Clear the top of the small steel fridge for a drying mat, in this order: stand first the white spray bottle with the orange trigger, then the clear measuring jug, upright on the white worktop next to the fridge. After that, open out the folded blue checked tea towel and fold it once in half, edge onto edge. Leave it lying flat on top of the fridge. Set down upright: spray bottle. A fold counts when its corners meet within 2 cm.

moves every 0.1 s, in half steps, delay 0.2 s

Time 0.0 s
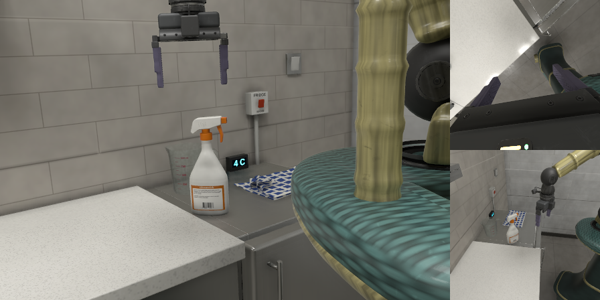C512 R486509444500600500599500513110e544417403

hold
R500504500
R500514500e500514500
R500528500e502530499
R500540500e500540500
R500548500e498542501
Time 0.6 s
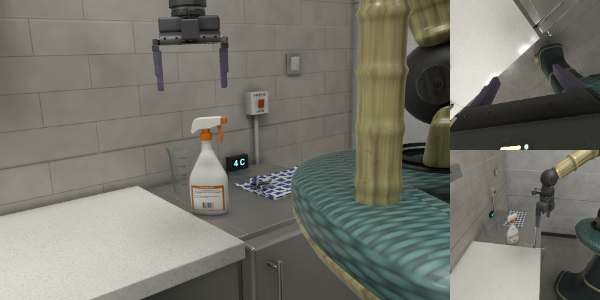C512 R486513444500600500599500513110e544420403

R500550500e498542501
R502544499e500542500
R502542499e500542500
R500540500e500542500
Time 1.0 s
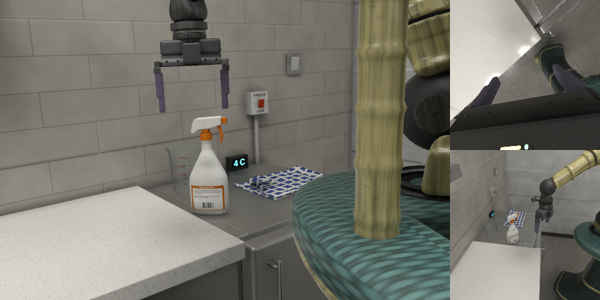C512 R486523444500600500599500513110e543429404

R500538500e500540500
R499538498e500540500
R499540498e500540500
R500538500e500540500
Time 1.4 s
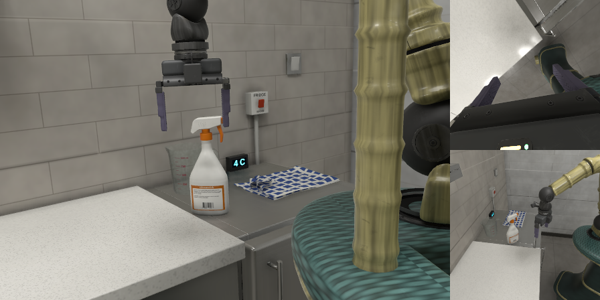C512 R486532444500600500599500513110e543438404

R500538500e502540499
R500532500e504540498
R500520500e505532496
hold
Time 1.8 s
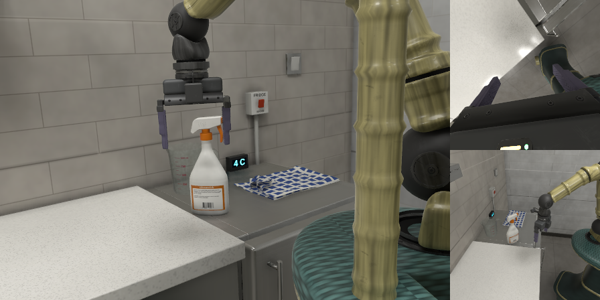C512 R486541444500600500599500513110e544447404

hold
hold
hold
hold
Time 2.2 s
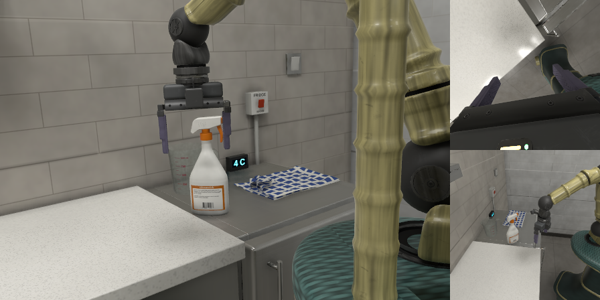C512 R486541444500600500599500513110e544449403

R504496509501494502500
R505492522503488503494
R507484538507480506500
R507480549507472508492
R510478556509466507500
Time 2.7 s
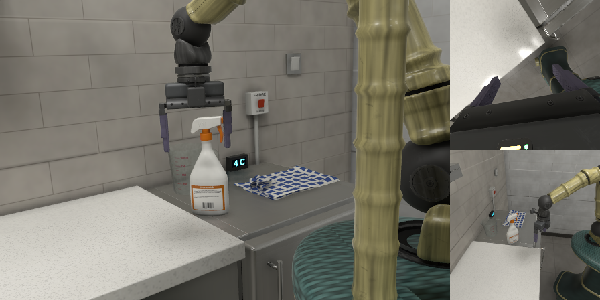C512 R486541446499600501599501517107e545449404

R510480556510466509496
R508478557510466509500
R510478556510466509495
R509480555508466510500
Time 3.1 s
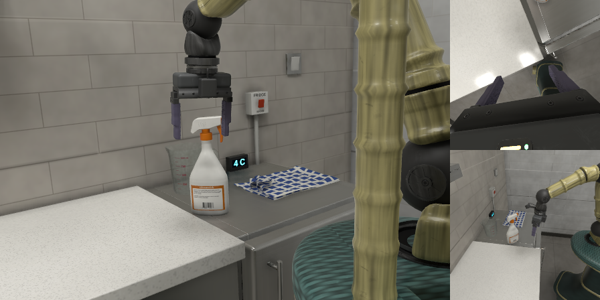C512 R488536459491599507590505543095e549449407

R508480553508466510496
R507478555510466509500
R507478553510466509495
R508478551510466509500
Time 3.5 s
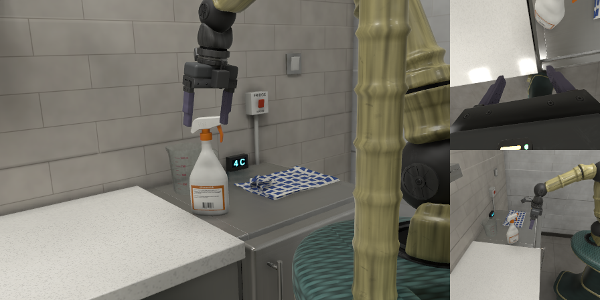C512 R490531471482598510575507565086e551449411

R510478552510466509495
R509478555510466509500
R507480555508466510496
R507478553508466510500
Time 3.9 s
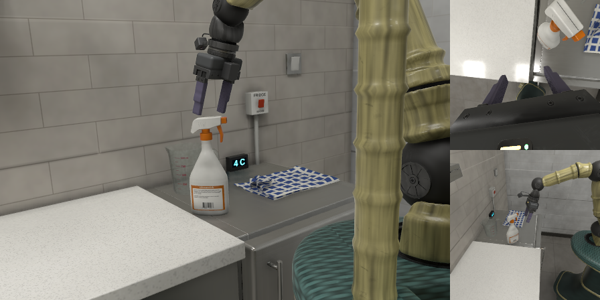C512 R492526483473596511556506583076e554450416

R509478555510466509494
R507484560510466509500
R504494568509468507500
R493514572507476506500
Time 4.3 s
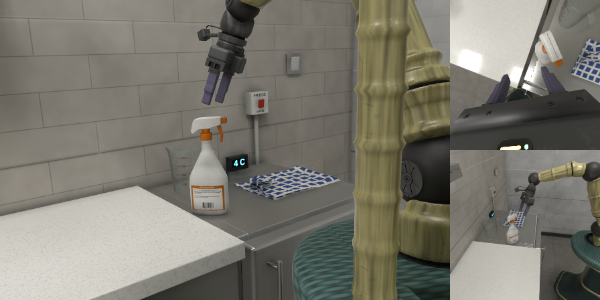C512 R494521495464593509532503595066e556454426

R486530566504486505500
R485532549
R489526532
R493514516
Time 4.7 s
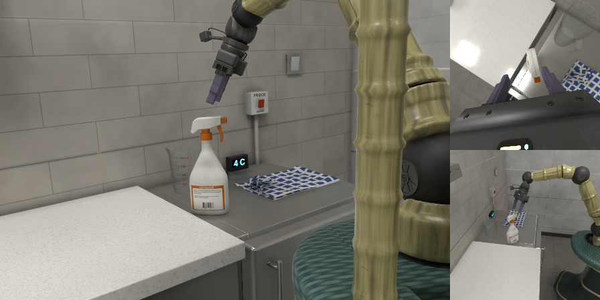C512 R492525510459591506517501599066e555463439

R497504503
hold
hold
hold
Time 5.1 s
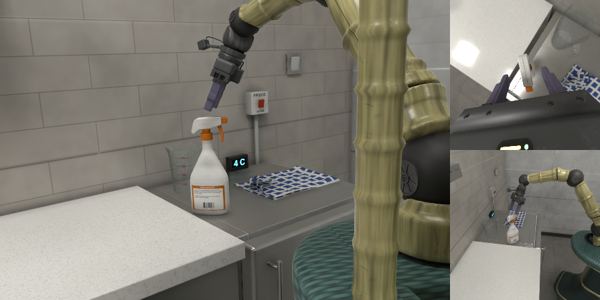C512 R491528513459591507517500599066e554464441

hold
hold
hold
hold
